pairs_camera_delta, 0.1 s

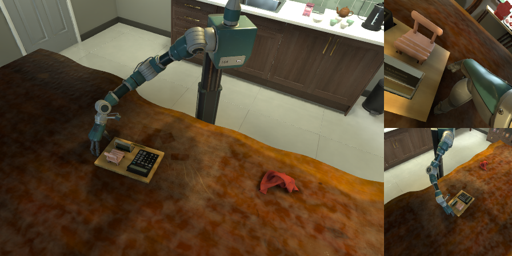R -494 101 1345, 2 72 70, -39 65 -65, 96, tips 15 -13 123, 24 106 124, 7 106 125, -10 40 66, -22 39 59. Base. Camera 1840, 7 -70 -71

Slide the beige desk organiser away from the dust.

position x=+16 y=+9 z=-1 rotation rx=-0.3 ry=+0.1 rz=-0.1 grip=-1 thumb thumb_x=+0 thumb_y=+1 thumb_z=+0 index index_x=+0 index_y=+0 index_z=+0 middle middle_x=+0 middle_y=+0 middle_z=+0 ring ring_x=+0 ring_y=+0 ring_z=+0 little little_x=+0 little_y=+0 little_z=-1
